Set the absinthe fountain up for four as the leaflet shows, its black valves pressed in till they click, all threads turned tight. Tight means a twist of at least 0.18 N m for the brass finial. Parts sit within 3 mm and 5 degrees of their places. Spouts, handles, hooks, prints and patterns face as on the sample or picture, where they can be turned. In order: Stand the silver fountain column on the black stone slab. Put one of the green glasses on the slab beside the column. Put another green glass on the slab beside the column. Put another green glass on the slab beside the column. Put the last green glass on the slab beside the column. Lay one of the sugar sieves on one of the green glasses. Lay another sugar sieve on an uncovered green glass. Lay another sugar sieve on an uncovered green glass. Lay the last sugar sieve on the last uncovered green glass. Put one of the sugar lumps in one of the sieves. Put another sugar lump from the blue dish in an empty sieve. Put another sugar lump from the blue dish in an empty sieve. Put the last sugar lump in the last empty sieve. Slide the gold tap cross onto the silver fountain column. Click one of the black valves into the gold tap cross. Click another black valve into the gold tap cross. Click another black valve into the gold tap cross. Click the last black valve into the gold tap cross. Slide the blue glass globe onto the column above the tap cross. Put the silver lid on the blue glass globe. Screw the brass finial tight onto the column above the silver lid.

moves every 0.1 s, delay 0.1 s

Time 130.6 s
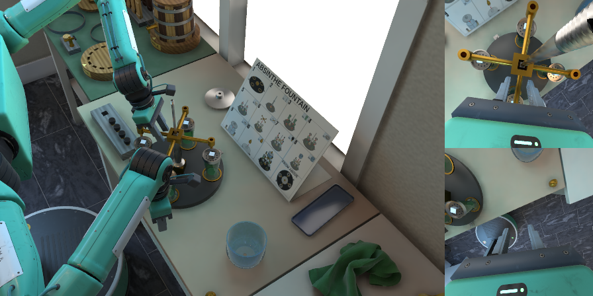C549 R458745398499600500534500406040e416704317 L452752475534594493478501403036e402666561

R481504535500506500500 L499480502e495490500
R477505541500507500500 L497479507500498502500
R475505545500508500500 L495480516500495503500
R474505546500508500500 L492485527499493504500
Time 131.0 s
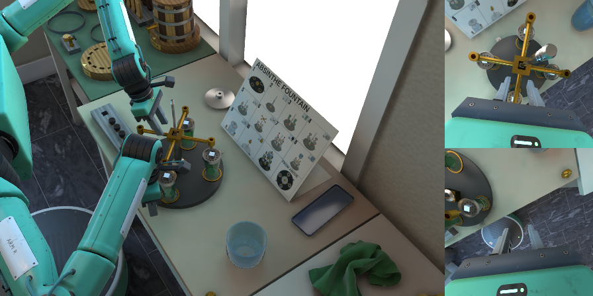C549 R451747411499600500526500403040e425703323 L452744476533594494480501402036e399662562

R474505547500508500500e537496535 L490490536499492505500
R474505547500508500500e537494541 L490493541500492506500e481499526
R475506547500508500500e536495545 L490495542500492506500e481500526
R476507546500508500500e535498550 L490496541500491506500e481502526
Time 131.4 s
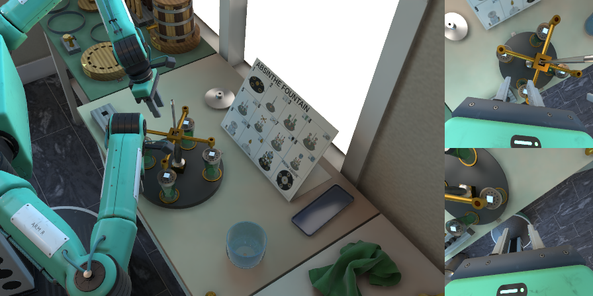C549 R439749432499600500514500401040e441701340 L448739491526596497491499400036e391660572

R477508547501508500500e532499553 L489496541500491505500e480503525
R478509547501508500500 L489496541500492505500e479504525
R478509547500508500500 L489497541500492506500e480505523
R480510548500508500500 L490497540500491506500e480506522
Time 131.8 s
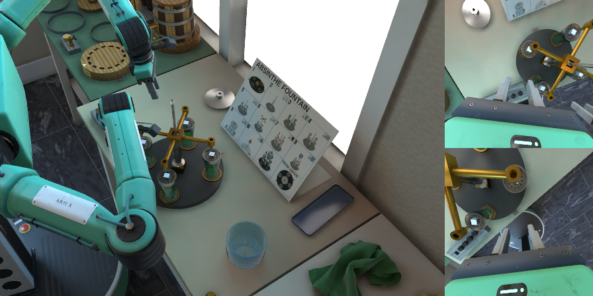C549 R429753452499600500502500400040e455700363 L444738509519598499504498400036e381661584

R482512548501508500500 L490497541500491506500e479506521
R483513548501508500500 L490497541500492506500e479506520
R484513547500507500500 L490497540500492505500e479506519
R485514547500507500500 L490498540500492505500e480507517
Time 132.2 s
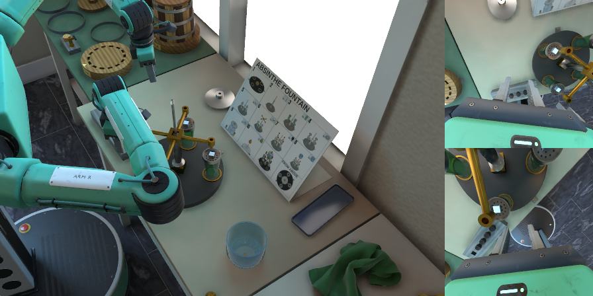C549 R421759473499600500489500401040e462702391 L440737527509600500518499402036e371663594

R486515547501508500500 L490499540500491506500e481507515
R487516545501507500500 L491500537500492505500
R489517542501505499500 L492502532501495503500
R491518532501503499500 L493505523501497502500
